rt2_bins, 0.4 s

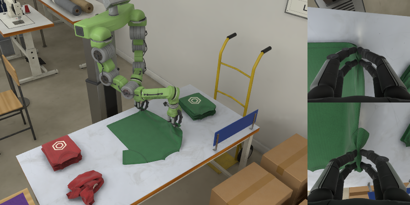R 584 -152 110, 5 14 -99, 27 95 15, 0, tips 18 -6 147, 18 10 148, -18 7 148, -18 -9 147. L 264 -43 50, 7 17 -98, 38 90 19, 0, tips 18 3 147, 18 -12 147, -18 -8 147, -18 8 147. Base. Camera 1240 -1530 1322, -42 71 -57, 86 51 -1

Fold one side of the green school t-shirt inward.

0 117 104 138 139 127 106 255 128 128 128 128 128 128 128 128 128 128 128 128 125 121 132 138 124 128 255 128 128 128 128 128 128 128 128 128 128 128 128 128 128 128
